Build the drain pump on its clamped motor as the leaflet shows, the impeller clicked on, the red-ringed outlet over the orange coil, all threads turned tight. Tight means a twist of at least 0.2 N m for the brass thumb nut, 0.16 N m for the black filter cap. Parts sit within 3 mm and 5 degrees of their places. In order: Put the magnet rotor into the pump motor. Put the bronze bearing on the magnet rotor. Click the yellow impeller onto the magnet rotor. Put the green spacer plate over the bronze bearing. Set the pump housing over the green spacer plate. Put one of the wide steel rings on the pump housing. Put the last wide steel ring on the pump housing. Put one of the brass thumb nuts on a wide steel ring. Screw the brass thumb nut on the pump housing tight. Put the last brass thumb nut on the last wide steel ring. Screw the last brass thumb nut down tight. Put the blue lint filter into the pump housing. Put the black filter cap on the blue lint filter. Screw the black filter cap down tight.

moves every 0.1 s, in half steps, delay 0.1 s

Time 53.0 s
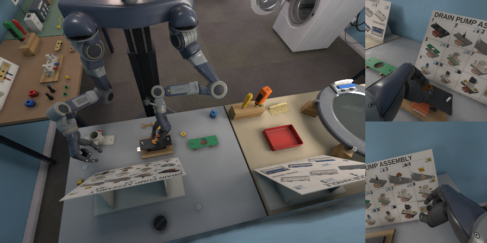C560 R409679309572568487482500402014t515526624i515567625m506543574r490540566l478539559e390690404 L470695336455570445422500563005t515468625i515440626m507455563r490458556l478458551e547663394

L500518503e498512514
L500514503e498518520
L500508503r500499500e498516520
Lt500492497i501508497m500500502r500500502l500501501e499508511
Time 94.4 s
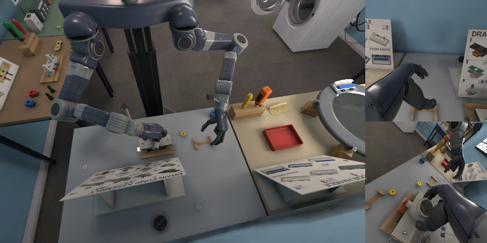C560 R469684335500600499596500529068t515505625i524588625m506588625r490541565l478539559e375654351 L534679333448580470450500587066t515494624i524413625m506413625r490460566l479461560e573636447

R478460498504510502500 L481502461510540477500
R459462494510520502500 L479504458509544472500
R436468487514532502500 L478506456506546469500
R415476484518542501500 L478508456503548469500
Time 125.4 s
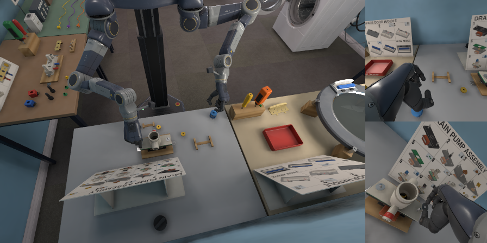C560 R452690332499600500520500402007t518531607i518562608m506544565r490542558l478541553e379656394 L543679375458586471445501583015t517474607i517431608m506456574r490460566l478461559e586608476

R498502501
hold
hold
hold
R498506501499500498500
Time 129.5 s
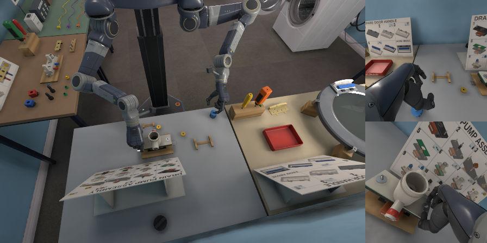C560 R452701332500600500520500402016t518525606i517568608m506543574r490540566l479539560e379660398 L543679375458586471445501583038t518486620i517415623m505452597r490460566l478461559e586608476

Lt498513499i504495500m501465509
Ri500500499 Lt499505498i502497499m501480500
Lt499502499
hold
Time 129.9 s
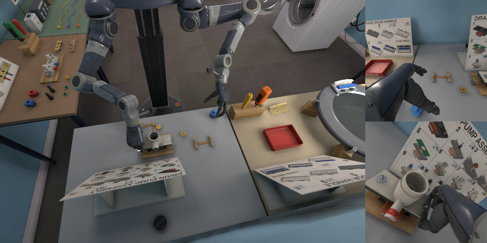C560 R452701332500600500520500402016t518525606i517569607m506543574r490540566l479539560e379660398 L543679375458586471445501583096t516511623i523399626m506396625r490460566l478461559e586608476

Ri500500501 Lm500499500
Ri500500501
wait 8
R498494501 L487500493503504497500t500487502i500506500m500508500
R497486503 L470504485507508492500t500482502i500510500m500512500
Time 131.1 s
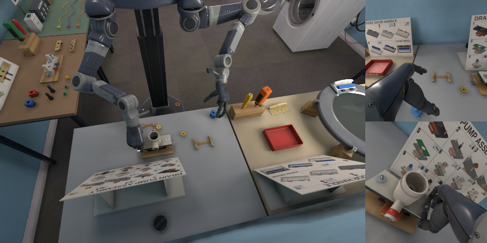C560 R452701332500600500520500402016t518525606i517569608m506543574r490540566l479539560e379660398 L543679374458586471445501583096t515512623i523397625m506394625r490460566l478461559e586608476

R494474502500502497500 L448512470511514481500i500510500m500512500
R488464504501504494500 L424520456514522473500t500489500i500510499m500512500e483488370
R475458510503506485500 L405532446516526466500t500489500i500511500m500512500e461486336
R458456518504510476500 L397540442518528462500t500487500i500512500m500512500e439494328
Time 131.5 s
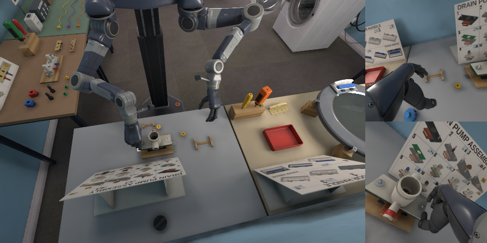C560 R451695333503600500518500402016t518525606i517569608m506543574r490540566l479539560e378659397 L530683367469594485456500590067t515493625i523411625m506410625r490460566l478461559e584606458

R442458526504516466500 L397548445516528462500i500512500m500512500e425508342
R431462532505520458500 L404552451511526466500t500498500i500505500m500506500e415518366
R426466536504520453500 L427550464507522474500t500498500i500505500m500505500e424522402
R428470538502520455500 L450544476503514482500t500500499i500501500m500501500
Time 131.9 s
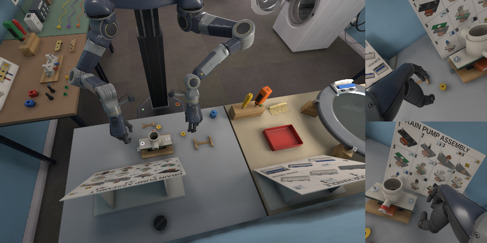C560 R439686338531595501505499400016t518525606i517569608m506543574r490540566l479539560e368665411 L510694355493600499475499597045t515483625i523423625m506422625r490460566l478461559e569607424

R429476536501520456500 L476530489501506489500t500494499i500504500m500503500r500500498l500499498
R432482537498520456500e511546609 L493514498t500499500i500501500m500501500r499500500l501500500
R439486533497518458500e525542601 L501506502t500495500i500503500m500503500r500500499l501500499
R447490530498516466500 Lt500501500i500499500m500501500r500500501l500500501
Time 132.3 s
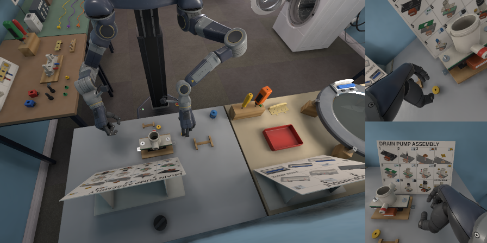C560 R423680346563577492488500401016t518525606i517569608m506543574r490540566l479539560e368679441 L506700353500600501480499598039t515480624i523426625m506425625r490460565l479461559e560612415

R462494520497512477500 Lr500500501l500500501
R478498510497506487500
R489500506499502493500 L501500502
L501500502500502500500
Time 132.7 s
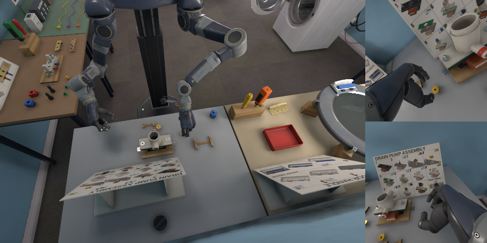C560 R418679348572568486482499402016t518525606i517569608m506543574r490540566l479539560e374683449 L506700353500600501480499598040t515480624i523425625m506426625r490460566l479461560e560612415

hold
hold
hold
hold
L500508503
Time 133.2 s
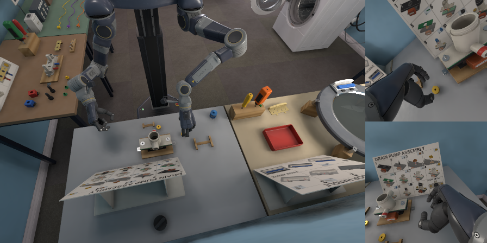C560 R417679349572568487482500402016t518525606i517569608m506543574r490540566l479539560e374683450 L506701353500600501481499598040t515480624i523425625m506426625r490460566l479461560e560612415

L500518503
L500532503498500501500
L500542503e493532495
L500542503e492526493
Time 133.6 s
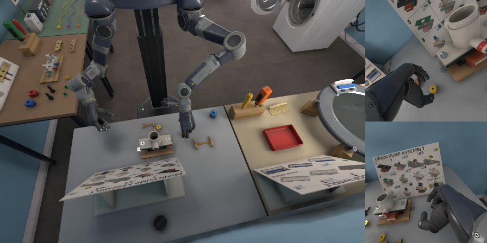C560 R417679349572568487482500402016t518525606i517569608m506543574r490540566l479539560e374683449 L506706353500600500480500598040t515480624i523425625m506426625r490460566l479461560e560615415

L500534503
L500522503
L501512502
hold
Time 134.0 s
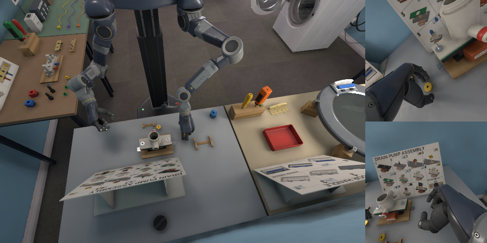C560 R417679349572568487482500402016t518525606i517569608m506543574r490540566l479539560e374684449 L506713353500600500481500598040t515480624i523425625m506426625r490460566l479461560e559620414

hold
Lt500496500i500504500m500504500
Lt500489500i500512500m500512500
Lt500489500i500512500m500512500
Lt500490500i500511500m500511500
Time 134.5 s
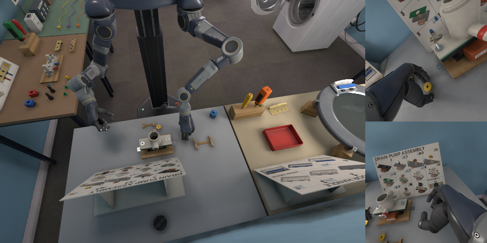C560 R417679349572568487482500402016t518525606i517569608m506543574r490540566l479539560e374684449 L506713353500600500481500598026t515474624i523433626m506433625r490460566l479461560e559621414

Lt499500500m500502500
Lt500498499i500501499m500501499
Lt501493498i500502499m500503498r500500498l500500498
Lt501489497i499502498r500500497l501500497
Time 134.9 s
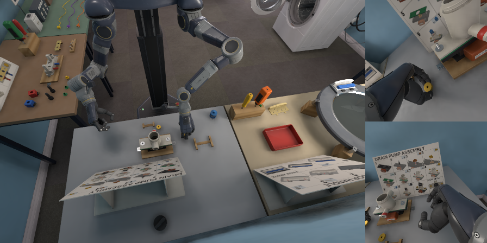C560 R417679349572568487482500402016t518525606i517569608m506543574r490540566l479539560e374684449 L506713353499600500481500598020t515473625i524438626m506437626r490460566l479461560e559621414

Lt501493498
Lt501492498i499504499m500505498r500500497l501499497
Lr500500497
Ll500500498
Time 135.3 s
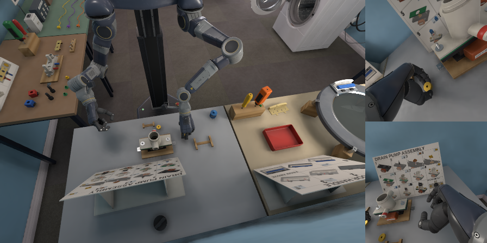C560 R417679349572568487482500402016t518525606i517569608m506543574r490540566l479539560e374684449 L506713353499600500481500598019t515471624i523437625m506437625r490460563l479461556e559621414

Lr500500497l500500498
hold
L498492501r500499497l500499498
L497482500
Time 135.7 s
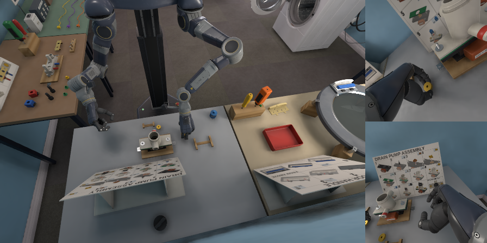C560 R417679349572568487482500402016t518525606i517569608m506543574r490540566l479539560e374684449 L506713353499600500480500598019t516471624i523438625m507437625r490460559l479460553e559621414

L488464494
L475446484r500499499l500499499e485468484
L459428471e468458477
L446418461e460454473
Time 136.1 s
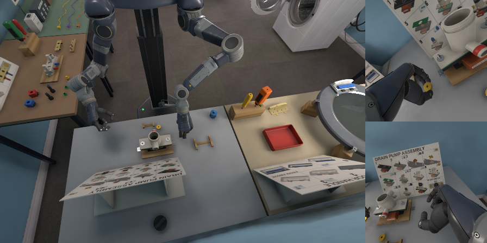C560 R418679349572568487482500402016t518525606i517569608m506543574r490540566l479539560e374683450 L500702349499600500480500598019t516471624i523438625m507437625r490459557l478459552e556614412

L437420460r499499499e449464469
L436428459e448472470
L450452466
L466474476
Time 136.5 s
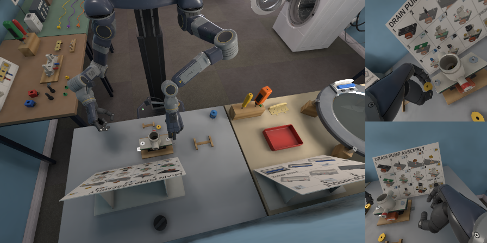C560 R417679349572568487482500402016t518525606i517569608m506543574r490540566l479539560e374683449 L488688341500600500481500598019t516471624i523438625m507437625r490458557l478459552e548608407

L483492488
L495500497
L500502503
L501502502
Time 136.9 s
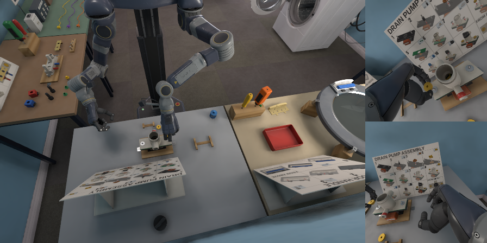C560 R417679349572568487482500402016t518525606i517569608m506543574r490540566l479539560e374683450 L485686339500600500480500598019t516471624i523438625m507437625r490458556l478459552e543608405

hold
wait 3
L501498504
L503498503
L503498503
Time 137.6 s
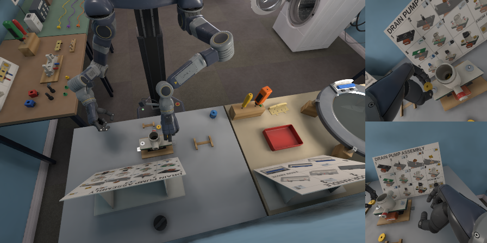C560 R417679349572568487482500402016t518525606i517569608m506543574r490540566l479539560e374683450 L485687339499600500481500598019t516471624i523438625m507437625r490458556l478459552e543609404

L503498503
hold
hold
L501504502
L501512502
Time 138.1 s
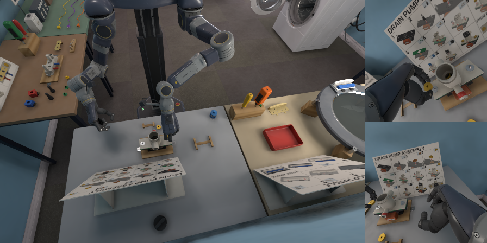C560 R417679349572568487482500402016t518525606i517569608m506543574r490540566l479539560e374683450 L485687339499600500480500598019t516471624i523438625m507437625r490458556l478459552e544609405

L500518503
L501520502
L501518502e491508495
L501512502
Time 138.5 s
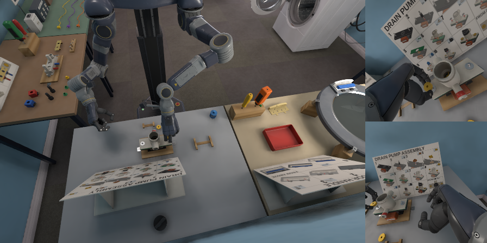C560 R417679349572568487482500402016t518525606i517569608m506543574r490540566l479539560e374683450 L485691339500600500481500598019t516471624i523438625m507437625r490458556l478459552e543611404

L500506503
L501504504
hold
L501500502
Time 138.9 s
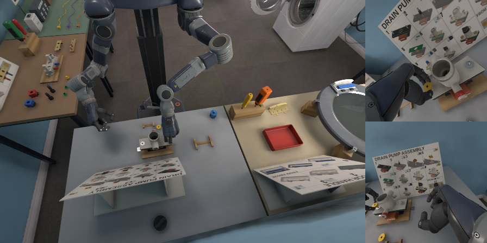C560 R417679349572568487482500402016t518525606i517569608m506543574r490540566l479539560e374683450 L485693339499600500480500598019t516471624i523438625m507437625r490458556l478459552e543612404

hold
hold
L500502503
L500506503
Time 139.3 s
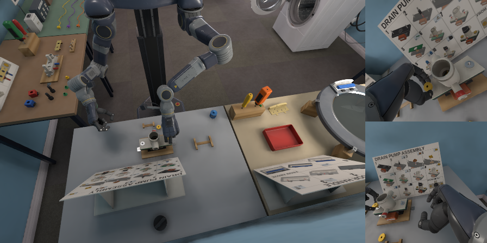C560 R417679349572568487482500402016t518525606i517569608m506543574r490540566l479539560e374683450 L485693339499600500480500598019t516471624i523438625m507437625r490458556l478459552e543612404

L501508502
L501506502t500494499i500503499m500503499
Lt500498500i500501500m500501500
Lt500501500i500499500m500499500
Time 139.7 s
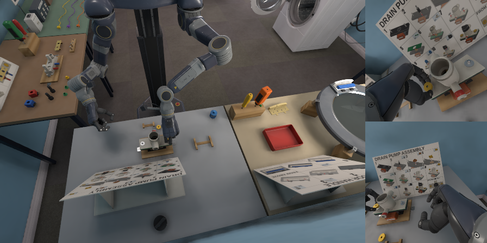C560 R417679349572568487482500402016t518525606i517569608m506543574r490540566l479539560e374683450 L485695338500600500481500598019t516471624i524438625m507437625r490458556l478459552e542613404

Lt500502500i500498500m500498500
Lt500503500i500496500m500497500
Lt500504500i500495500m500496500
L503500503t500509500i500489500m500490500r500502503l500500502
Lt500507500r500502506l500500503
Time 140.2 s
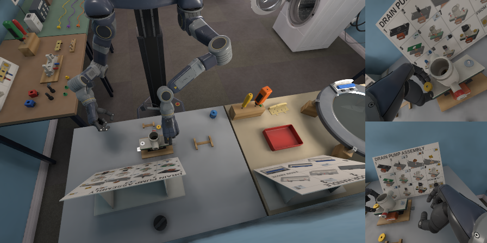C560 R417679349572568487482500402016t518525606i517569608m506543574r490540566l479539560e374683450 L485695339500600500481500598031t515477624i524431626m507431625r490458557l478459552e542613404

Li500494500r500500505l500501503
Lr500500503l501503504
Lr500500502l501502504
Lr500500502l501501504
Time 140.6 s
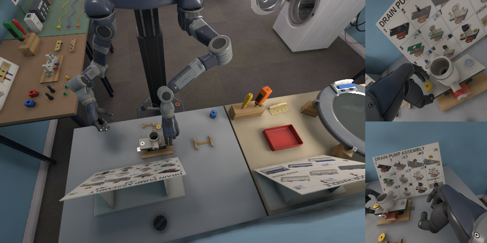C560 R417679349572568487482500402016t518525606i517569608m506543574r490540566l479539560e374683450 L485695339499600500481500598041t515481624i524425626m507425625r490459562l478461556e543613404

Lr500500502l500500502
Lr500500502
Lr500500502l500500501
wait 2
L512498486499498498500
L525496470
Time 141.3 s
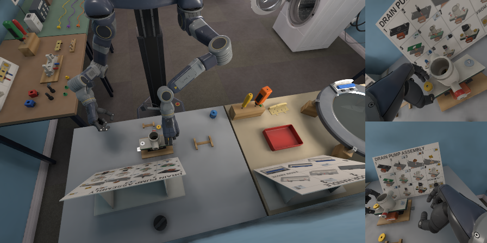C560 R417679349572568487482500402016t518525606i517569608m506543574r490540566l479539560e374683450 L485695339500600500481500598042t515482624i524425626m507425625r490459566l478461560e543613404

L525498470
L518498475t500498500e496500498
R501498502 L508498475t500494500
L498498476t502491500
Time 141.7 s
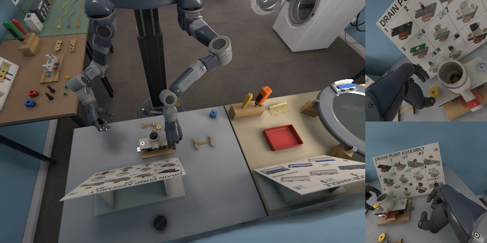C560 R417679349572568487482500402016t518525606i517569608m506543574r490540566l479539560e374683449 L490695333500600500480500598049t513489625i524425626m507425625r490459566l478461560e543614404

L485498478t504490500
L477498485t506490500
L472498497t508493500
L471500508t508498500
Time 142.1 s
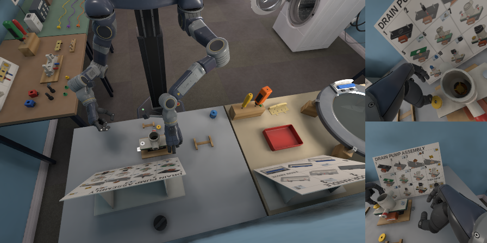C560 R418679348572568487482500402016t518525606i517569608m506543574r490540566l479539560e374683449 L488695328500600500480500598037t511477624i524425626m507425625r490459566l478461560e539615402

L474500516t507503500
L480500523t505506500
L494500528t502507501e504492502
L504500527t499507501
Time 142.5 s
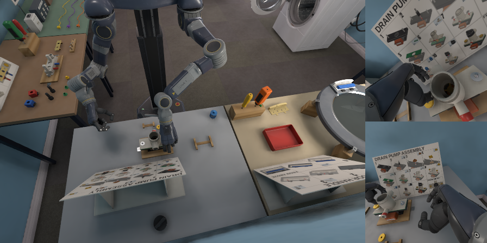C560 R417679349572568487482500402016t518525606i517569608m506543574r490540566l479539560e374683449 L483695330500600500480500598035t520475624i524425626m507425625r490459566l478461560e537615401

L513500523t497506501
L519500518t495505500
L526500510t493505500
L528500500t492502500
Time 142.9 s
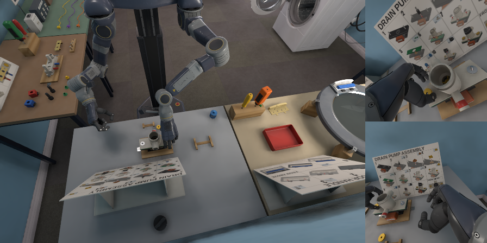C560 R417679349572568487482500402016t518525606i517569608m506543574r490540566l479539560e374683450 L485695335500600500480500598044t521484625i524425626m507425625r490459566l478461560e541614403

L527498489t492499500
L521498481t494496500
L511498476t496493499
L500498474t499491499e484504493
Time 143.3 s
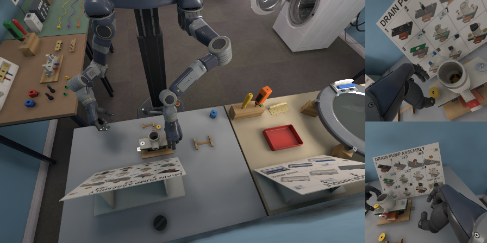C560 R418679349572568487482500402016t518525606i517569608m506543574r490540566l479539560e374683449 L490695332500600500480500598049t511489625i524425626m507425625r490459566l478461560e542614404

L487498480t502492499e476502489
L479498486t505494500e477504490
L473498496t507495500e477504490
L471498505t508498501
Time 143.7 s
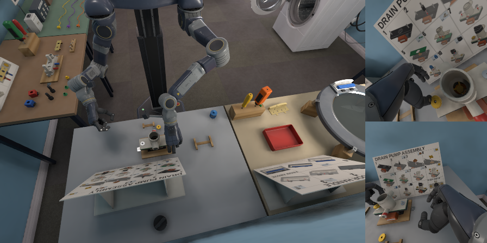C560 R418679348572568487482500402016t518525606i517569608m506543574r490540566l479539560e374683449 L489695328501600500480500598040t508480623i524425626m507425625r490459566l478461560e539615402

L474500516t508502501
L482502525t507506502
L491502530t505509502
L502502532t502512502
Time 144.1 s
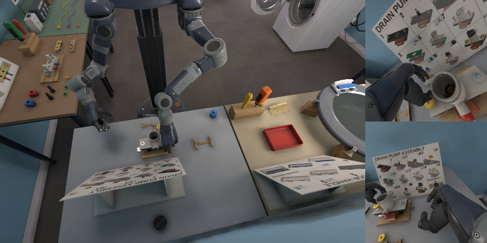C560 R417679348572568487482500402016t518525606i517569608m506543574r490540566l479539560e374683450 L483694330500600499480501598032t517472623i524425626m507425625r490459566l478461560e537614401

L513500526t498512501
L522500518t496508500
L526500507t496504500
L524500498t496501500e512496506
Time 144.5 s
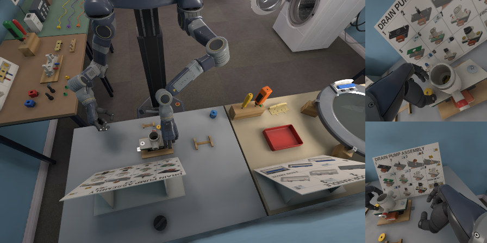C560 R417679349572568487482500402016t518525606i517569608m506543574r490540566l479539560e374683450 L485695335500600500480501598046t519486625i524425626m507425625r490459566l478461560e540614403

L520498489t496498500e504498502
L516498482t496495499
L507498479t498493499
L498498476t500490499
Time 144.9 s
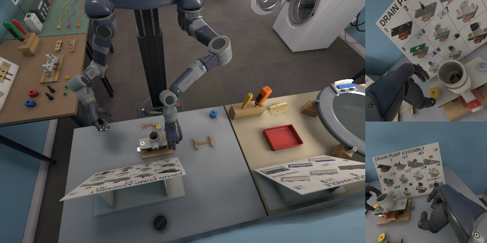C560 R417679349572568487482500402016t518525606i517569608m506543574r490540566l479539560e374683449 L490695332500600500480500598050t513490625i524425626m507425625r490459566l478461560e542614404

L488498479t502490499
L477498485t505490500
L471498495t507492500
L469498507t508496501e477498490
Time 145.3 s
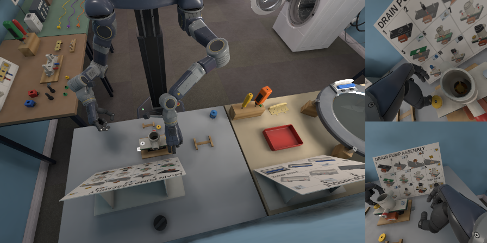C560 R418679348572568487482500402016t518525606i517569608m506543574r490540566l479539560e374683449 L488695328501600500480500598039t510479623i524425626m507425625r490459566l478461560e539615402

L473500517t508501501
L477500526t506505501
L488502530t504508501
L501502530t501510501
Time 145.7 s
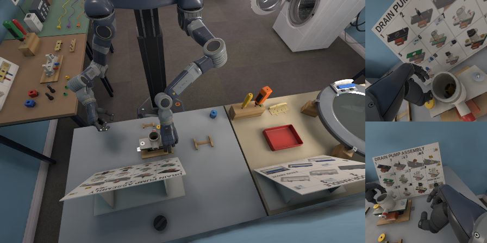C560 R417679348572568487482500402016t518525606i517569608m506543574r490540566l479539560e374683450 L484695330500600499480501598032t518472623i524425626m507425625r490459566l478461560e537614401

L513502526t498511501
L520500522t495510501
L526500513t493508501
L528500500t492504501
